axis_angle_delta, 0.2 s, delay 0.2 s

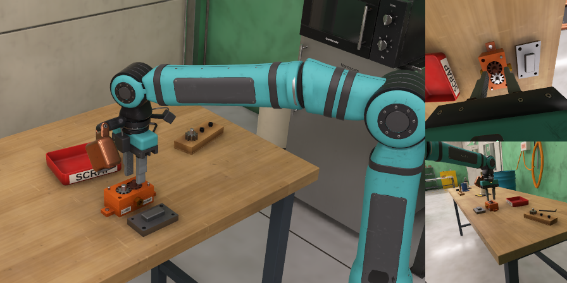R 640 41 80, 0 0 -100, -93 37 0, 34. Camera 3 1091 850, 34 -81 -48, -90 -42 6

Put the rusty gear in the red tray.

position: 0.3 -0.3 -2.0; rotation: -0.56 -0.82 0.10 0.3
